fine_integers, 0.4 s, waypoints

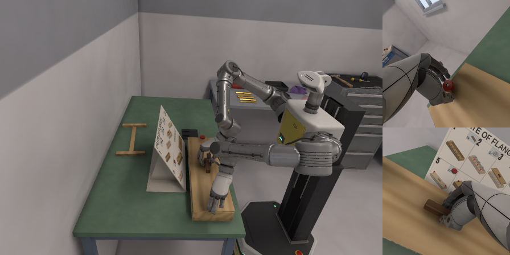R 568 68 82, 1 14 -99, 100 -5 0, 16, tips 16 33 134, 25 65 135, 7 65 135, -10 66 130. L 580 340 86, 0 -1 -100, -41 -91 1, 39, tips 14 -23 134, 25 -78 135, 7 -78 135, -11 -43 71. Base. Camera 799 1021 866, -12 -85 -51, -99 10 7
56802,6771,8209,-22030,-21030,-1570,1570,1578,3332,13352,2451,6494,13500,667,6550,13482,-1039,6593,13017,58036,34027,8580,30636,-6499,108,3916,1402,-2283,13398,2537,-7797,13533,702,-7840,13515,-1066,-4343,7098,0,0,0

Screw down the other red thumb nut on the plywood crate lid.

56693,6813,7632,-22026,-21021,-1504,85,978,6843,11866,2183,4418,12619,609,5454,13006,-1076,6121,12836,58098,34057,8478,30797,6120,-35,3957,1401,-2280,13404,2537,-7802,13531,700,-7886,13513,-1067,-4334,7083,1,2,0
